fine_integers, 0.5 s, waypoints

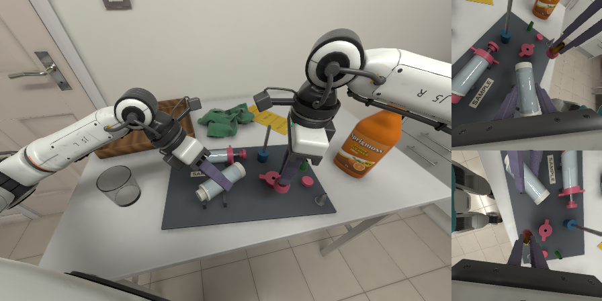R 421 -60 1026, 0 0 -100, 100 2 0, 17. L 396 94 982, 10 -55 -83, -55 -73 42, 45. Base. Head 14 45. Camera 149 20 1359, 68 17 -71, 24 -97 0
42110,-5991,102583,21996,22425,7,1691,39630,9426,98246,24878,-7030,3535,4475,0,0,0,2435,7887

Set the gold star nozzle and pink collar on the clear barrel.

42108,-2275,108482,7135,30603,-37,1372,40605,6469,99428,22621,4635,-1266,3475,-25,-1,-1,2430,7886
